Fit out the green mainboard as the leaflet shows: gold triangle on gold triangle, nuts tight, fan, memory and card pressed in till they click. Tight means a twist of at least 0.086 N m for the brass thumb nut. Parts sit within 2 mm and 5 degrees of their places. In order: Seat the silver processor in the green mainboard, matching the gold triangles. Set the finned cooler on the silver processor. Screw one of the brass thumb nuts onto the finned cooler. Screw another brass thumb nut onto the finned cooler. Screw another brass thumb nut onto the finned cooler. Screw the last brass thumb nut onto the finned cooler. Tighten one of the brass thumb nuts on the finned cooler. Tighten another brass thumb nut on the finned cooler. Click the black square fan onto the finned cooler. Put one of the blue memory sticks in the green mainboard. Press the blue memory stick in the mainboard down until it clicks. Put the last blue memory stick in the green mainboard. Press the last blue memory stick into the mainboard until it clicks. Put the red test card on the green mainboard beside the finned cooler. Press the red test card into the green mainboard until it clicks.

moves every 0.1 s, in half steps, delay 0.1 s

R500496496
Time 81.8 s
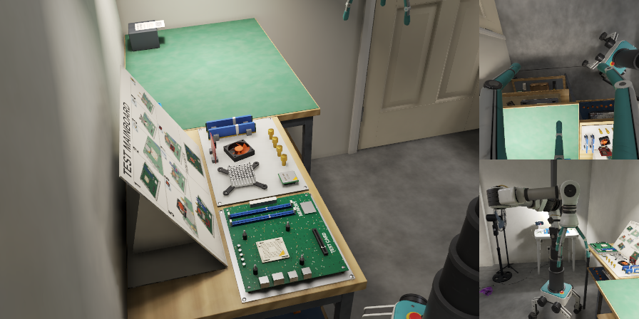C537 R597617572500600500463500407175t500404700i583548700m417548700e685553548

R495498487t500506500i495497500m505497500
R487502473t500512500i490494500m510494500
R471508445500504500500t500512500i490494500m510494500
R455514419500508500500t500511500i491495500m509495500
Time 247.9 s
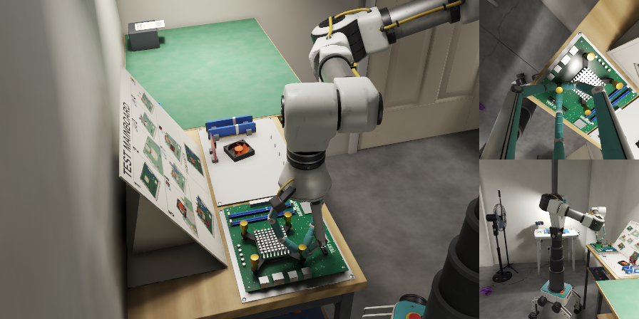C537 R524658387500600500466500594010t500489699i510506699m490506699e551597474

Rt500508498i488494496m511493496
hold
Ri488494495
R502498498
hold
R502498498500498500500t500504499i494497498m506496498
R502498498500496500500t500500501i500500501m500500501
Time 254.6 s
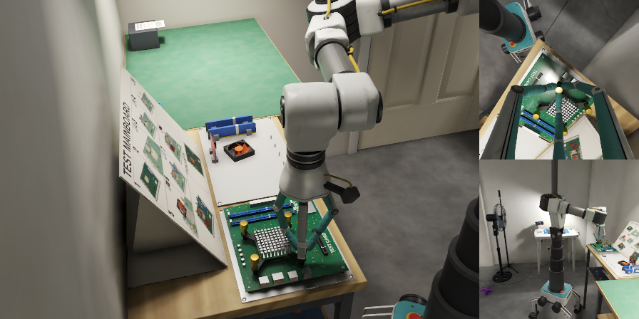C537 R524658387501600500403501474010t500489699i510506699m489505699e548586476

R500498498502642502500
R502498498502642500500
R500498498500642500500
R500498498500644500500e511536495
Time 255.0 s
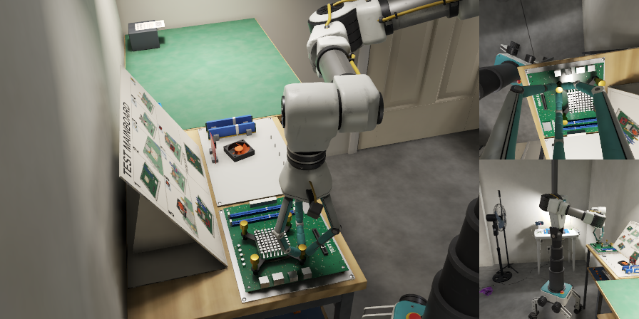C537 R524658387500600500415500553010t500489699i510506699m490506699e549591475

R500498498500636502500
R502498498502598502500
hold
R502498498500518500500
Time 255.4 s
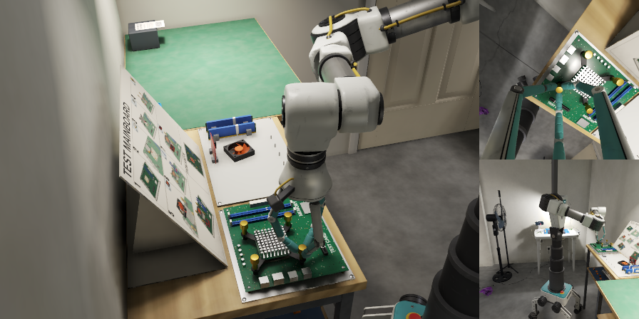C537 R524659387500600500469500595010t500489699i510506699m489506699e551597475

hold
hold
R500498498500498500500t500509497i488494495m512494495
R500498498500488500500t500503499i496498499m504498499
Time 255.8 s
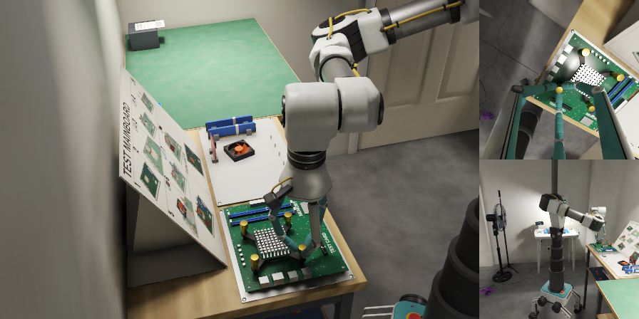C537 R524659387500600500473500596010t500489699i510506699m489506699e551598474

R502498498500450500500t500499500i501500500m499500500
R502498498500408500500t500499500i501500500m499501500
R502498498500378500500t500498500i502500500m499501500
R500498498500364500500t500498500i502501500m499501500e487458507
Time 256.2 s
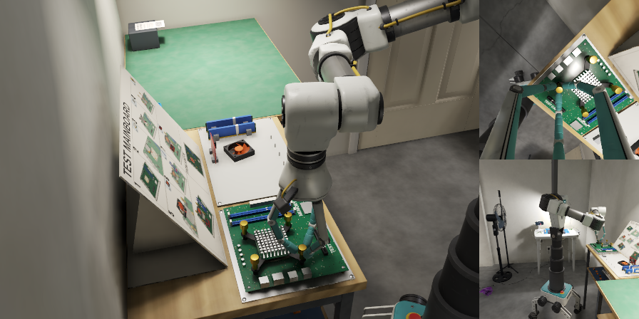C537 R524658387500600500437500577015t500487699i512507700m487507700e550595475

R500498498500362500500t500496500i504502500m497502500
R500498498500360500500t500496500
R502498498500360500500m498502500
R502498498500360500500
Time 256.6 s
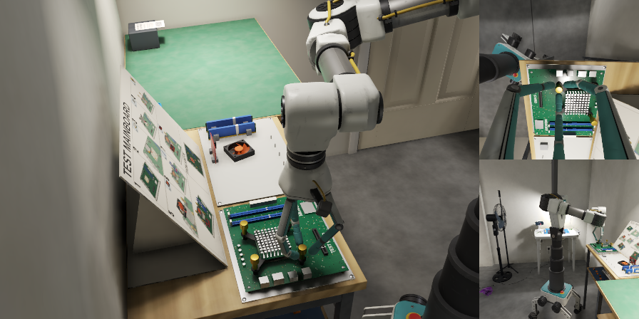C537 R524658387500600500402500518023t500482699i516509700m485508700e549589476

R502500498500360500500
R502500498500360500500e492466501
R500498498500360500500
R500498498502360500500
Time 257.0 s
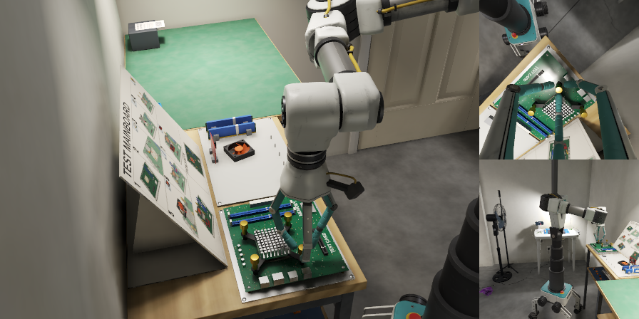C537 R524658387500600500425500434023t500482699i516509700m485508699e547583476

R500498498500362500500
R502500498500362500500
R502498498500360500500
R502498498500360500500
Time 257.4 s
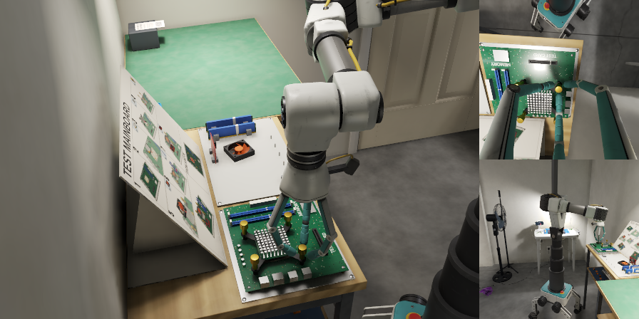C537 R524659387500600500496500400023t500482699i516509700m484509700e546579476

R502498498500360500500e496470500
R502498498502360500500
R502498498502360500500
R500498498500360500500
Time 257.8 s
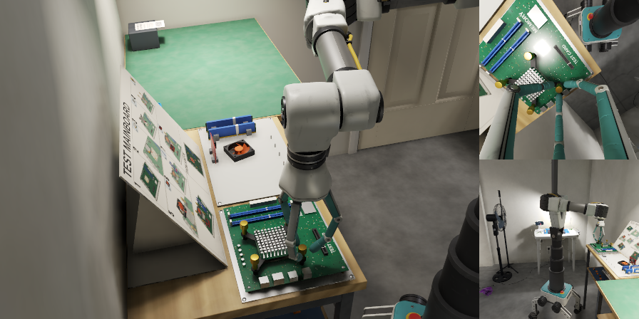C537 R524658387500600500562500421023t500482699i516509700m484509700e546576476

R500500498500360500500
R500500498500360500500
R502498498500360500500
R502498498500360500500
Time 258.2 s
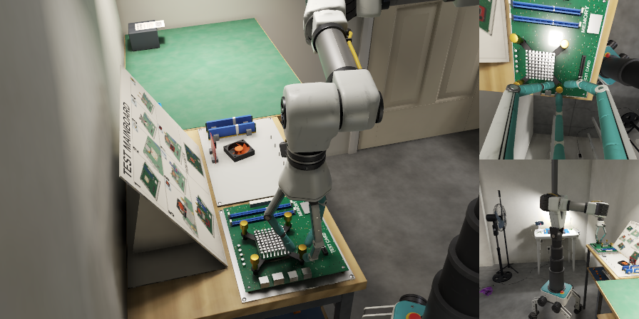C537 R524659387500600500600500490023t500482699i516509700m484509700e546573476

R502498498500362500500e498484498
R502498498500362500500
R502498498500360500500
R502498498500366500500t500502500i497498500m503498500
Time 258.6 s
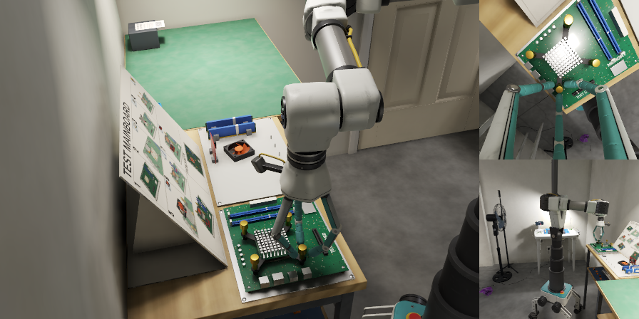C537 R524658387500600500576500565023t500482699i516509700m484509700e545570475

R502498500500398500500t500504500i495497500m505497500
R500498498500438500500t500504500i495497500
R500500498500472500500t500504500i495497500m505497500
Rt500504501i499500500m501500500
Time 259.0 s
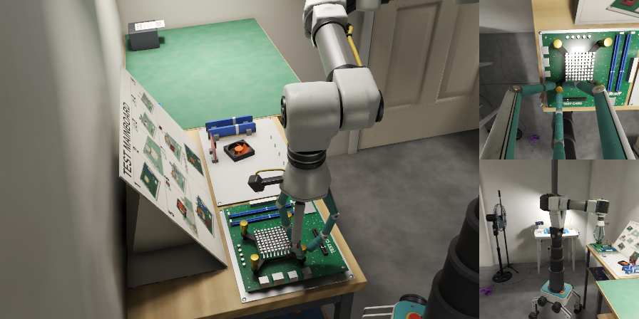C537 R524658387500600500530500595014t500487699i512506700m488506700e545569475

Rt500504500
Rt500503498i493496497m507496497
Rt500506497i487492495m513492495
Rt500511495i482489492m518489492
R502498498500524500500i483490493e500498500
R502498498500568500500i483491493m517491493
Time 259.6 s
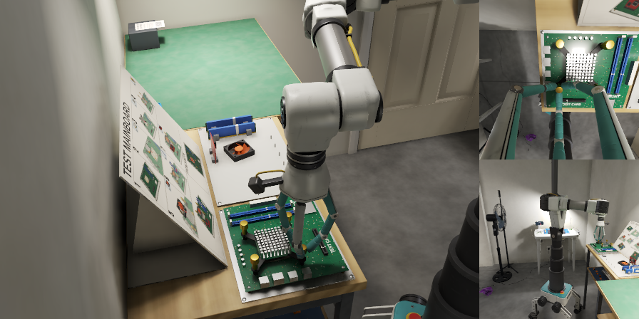C537 R524659387500600500529500596010t500488699i510505699m490506699e545569475

R502498498500608500500
R502498498500632502500
R502498498500640500500e500510500
R502498498500642500500t500509497i484493494m515491494
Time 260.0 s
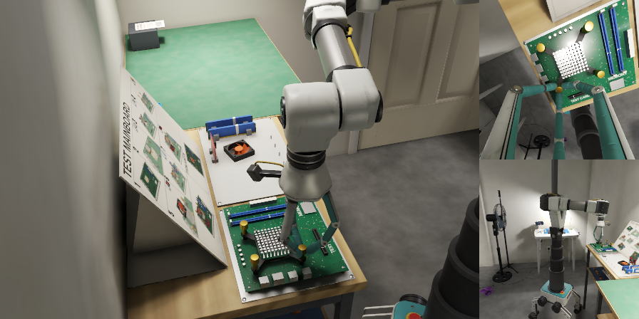C537 R524659387500600500577500563010t500488698i510505699m490506699e545571476

R502498498500642500500t500511496i483492493m516491493
R502498498500642500500
R502498496502642500500
R502498496500642500500
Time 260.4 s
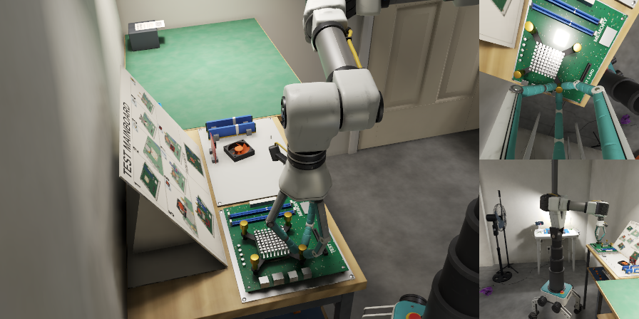C537 R524659387500600500599500487010t500488698i510505699m490506699e546573476

R502498496500642500500e502514500
R502498498500642500500
R500498498500642500500
R500498498500642500500
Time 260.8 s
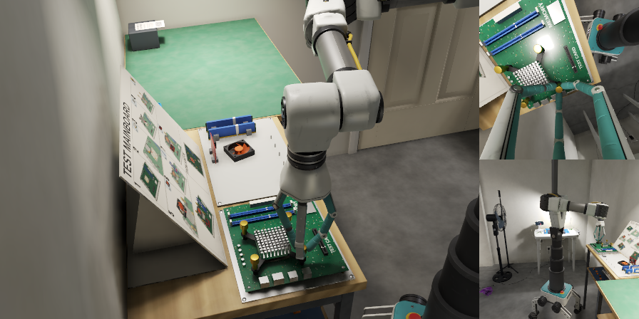C537 R524659387500600500558500418010t500488699i510505699m490505699e546576476

R500498498500642500500
R502498498500642500500
R502498498502642500500e502518498
R502498498500642500500
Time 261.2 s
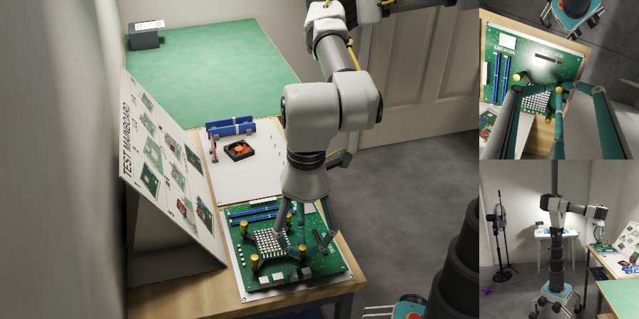C537 R524659387500600500480500402010t500488698i510505699m490506699e547580476

R502498498500642500500
R502498498500642500500
R500498498500642500500
R500498498500642500500
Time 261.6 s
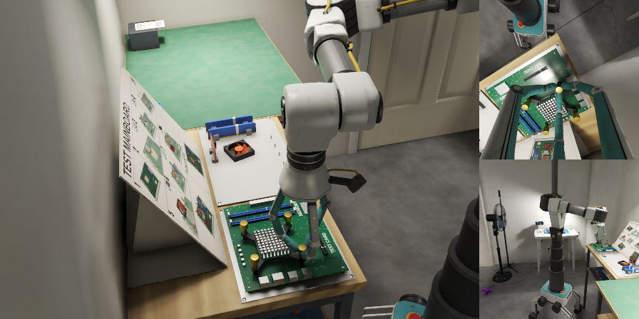C537 R524659387500600500421500439010t500488698i510505699m490506699e547583476

R500498498500642500500e506526499
R502498498500642500500
R502498496502642500500
R502498498500642500500
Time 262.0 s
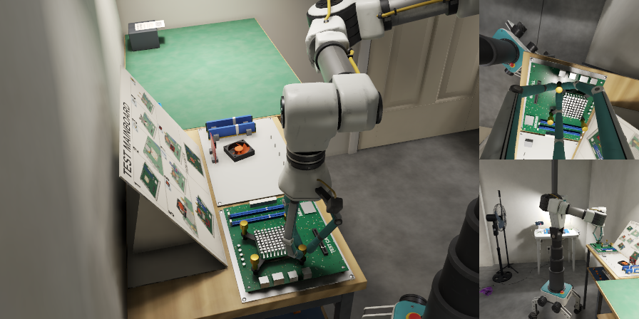C537 R524659387500600499404501526010t500488698i510505699m490506699e549590476

R500498498500640500500
R502498498500640502500
R502498498502616500500e509528493
R502496496502574500500
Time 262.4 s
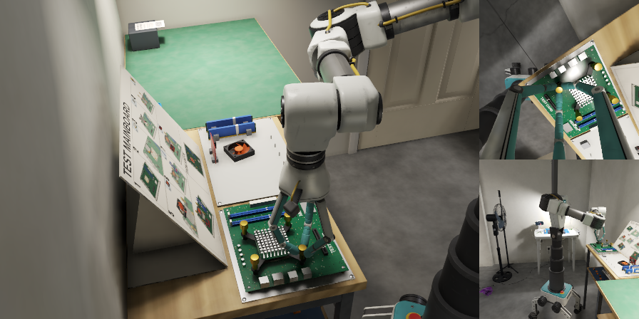C537 R524659387500600499444501583010t500488698i510505699m490506699e550595475

hold
Ri482493493
R502498498
hold
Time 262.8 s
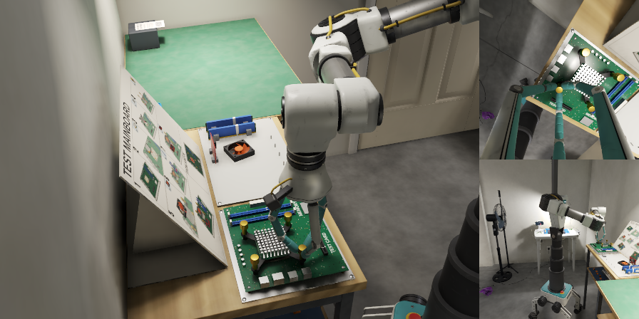C537 R524659387500600500473500596010t500489698i510506699m490506699e551597474

Rt500508497i487494495m512493495
R502498498500498500500t500503500i495498499m504497499
R502498498500488500500t500499500i501500500m499500500
R502498498500452500500t500499500i501501500m499501500
R500498498500412500500t500498500i501501500m499501500
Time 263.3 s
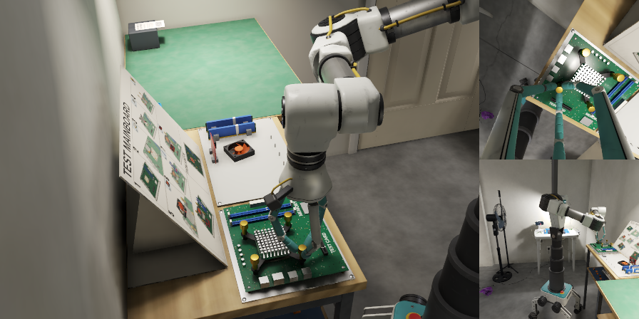C537 R524659387500600500472500596013t500488699i511506700m489506700e551597474

R500498498500384500500t500498500i502501500m498501500
R500498498500372500500t500497500i503501500m498501500e489462507
R502498498500368500500t500499500
R502498500500366500500t500499500i502501500m498501500
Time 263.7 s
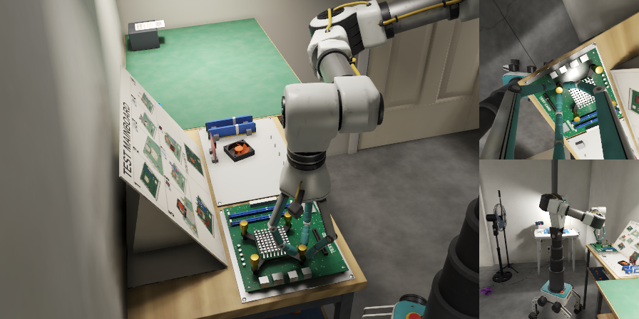C537 R524659387500600500419500558019t500484699i514508700m486508700e549591475

R502498498500366500500t500498501
R500498498500368500500
R500498498500368500500
R502498498500368498500t500499500e492466501
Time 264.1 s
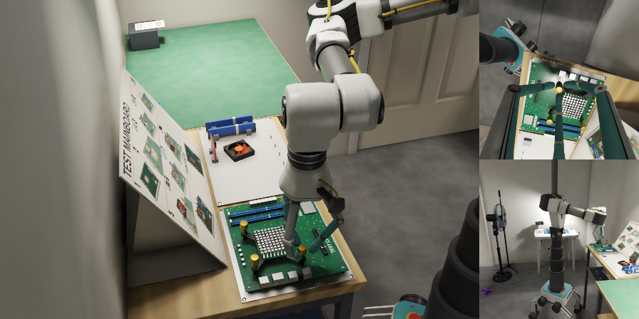C537 R524659387500600500401500485022t500483700i516509700m485509700e548586476

R502500498500366500500
R500498498500366500500m501503500
R500500498500366500500m500503500
R500498498502366500500
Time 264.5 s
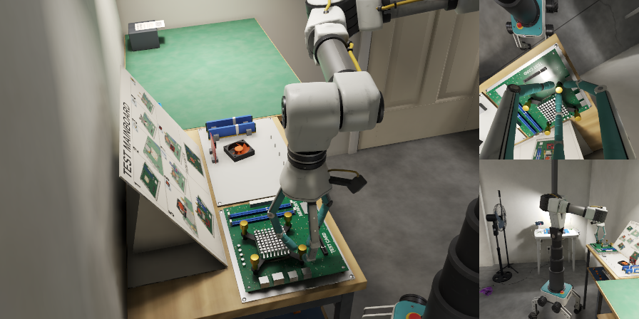C537 R524659387500600500439500421023t500482700i516509700m485509700e547581476

R502498498502366500500
R502498496500366500500
R502498498500366500500e496476498
R500498498500374500500t500503500i496498499m502498500
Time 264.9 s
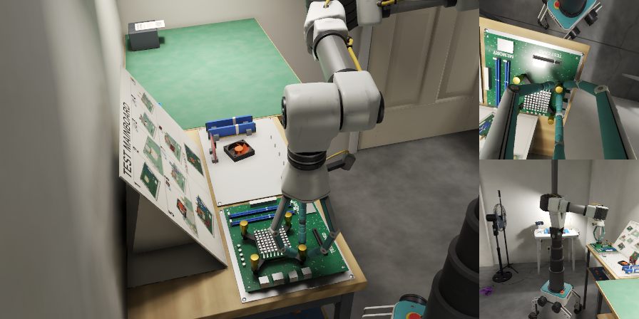C537 R524659387500600500502500400023t500482700i516509700m484510699e546578476

R500498498502404500500t500505500i495497499m504497500
R502500496500440500500t500505500i495497500
Rt500505500i496498500m504498500
R502498498500490500500t500504498i495497498m505497498
